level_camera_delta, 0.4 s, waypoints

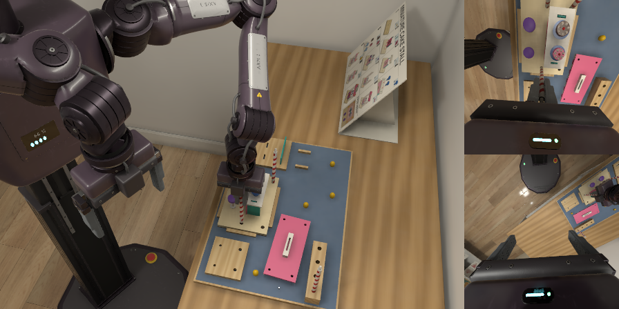R -176 594 402, 0 100 0, 70 0 72, 110. L 4 976 674, 0 100 0, 97 0 -24, 9. Base. Camera 1114, -2 76 65, 100 2 0

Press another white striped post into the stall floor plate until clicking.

R500500500500500500500 L500505500500500500491 B500500500
